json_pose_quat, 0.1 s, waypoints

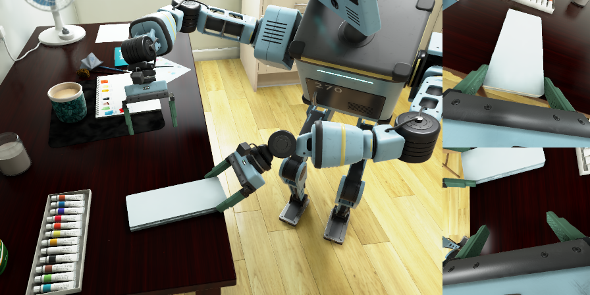R 628 -410 849, 37 38 -85, 72 -70 0, 110. L 692 -176 768, 59 -58 -56, -70 -71 -1, 101. Camera 1241 142 1452, -67 -37 -65, -48 88 0
{"right": {"position": [0.628, -0.410, 0.849], "rotation": [0.106, -0.886, -0.373, -0.254], "gripper": 0.110}, "left": {"position": [0.692, -0.176, 0.768], "rotation": [0.176, 0.816, -0.337, 0.437], "gripper": 0.101}}

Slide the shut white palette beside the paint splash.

{"right": {"position": [0.629, -0.410, 0.849]}, "left": {"position": [0.692, -0.176, 0.771], "rotation": [0.175, 0.816, -0.336, 0.436], "gripper": 0.094}}
